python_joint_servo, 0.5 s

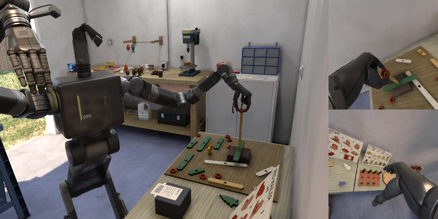R joints 123 45 -66 86 -95 111 -141, 439 -261 603, 0 0 -100, 100 0 0, 96, tips 15 -12 123, 21 106 124, 4 106 125, -13 107 122, -28 104 102. L joints 8 60 46 86 53 -95 3, 347 670 291, 9 -14 -99, -87 -50 0, 15, tips 15 -25 124, 15 -65 125, 7 -45 63, -10 -43 56, -22 -42 51. Torso joints 356. Base. Camera 1117 -381 739, -77 55 -33, 60 80 -4
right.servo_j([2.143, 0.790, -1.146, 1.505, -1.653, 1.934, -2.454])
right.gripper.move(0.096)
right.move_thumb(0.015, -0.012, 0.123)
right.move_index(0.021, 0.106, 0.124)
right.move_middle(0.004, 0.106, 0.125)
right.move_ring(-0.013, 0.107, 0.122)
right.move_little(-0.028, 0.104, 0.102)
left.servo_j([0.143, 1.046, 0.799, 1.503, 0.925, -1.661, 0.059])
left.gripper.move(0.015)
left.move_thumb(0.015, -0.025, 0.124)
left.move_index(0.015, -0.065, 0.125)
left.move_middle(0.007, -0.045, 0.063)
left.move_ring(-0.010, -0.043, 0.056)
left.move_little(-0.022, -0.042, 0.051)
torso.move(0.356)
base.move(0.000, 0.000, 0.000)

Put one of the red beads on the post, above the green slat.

left.servo_j([0.135, 1.031, 0.801, 1.504, 0.917, -1.648, 0.053])
left.gripper.move(0.000)
left.move_thumb(0.016, -0.038, 0.121)
left.move_index(0.017, -0.053, 0.121)
